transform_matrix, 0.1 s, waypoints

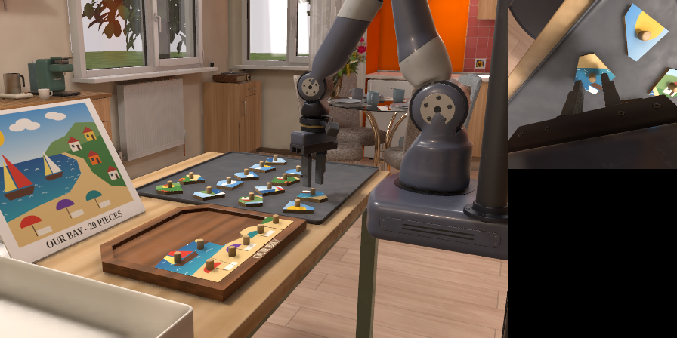R 330 13 49, -1 0 -100, 42 91 0, 30. Base. Camera -79 1138 376, 44 -87 -24, -89 -45 0
matrix: -0.906 0.424 -0.005 0.330 0.424 0.906 -0.001 0.013 0.005 -0.003 -1.000 0.049; gripper: 0.030
base: 0.000 0.000 0.000

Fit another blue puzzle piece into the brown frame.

matrix: -0.905 0.424 -0.005 0.331 0.424 0.905 0.000 0.014 0.005 -0.003 -1.000 0.044
